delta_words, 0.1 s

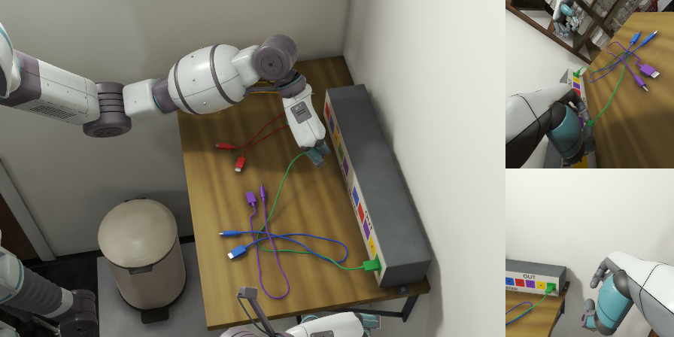R 151 1052 419, 26 85 45, 96 -28 -3, 14, tips 24 34 133, 26 83 136, 9 54 93. L 141 1142 874, 36 93 12, -33 1 94, 0, tips 24 -44 132, 28 -73 135, 9 -56 78. Base. Camera 1205, -1 81 59, 100 1 0

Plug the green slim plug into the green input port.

R up 1 tipaway 0 open 1t500500500i500499500m500500500 L right 14 down 7 cw 7 tipright 4 open 1t501490495i502510495m500500500 B500500500
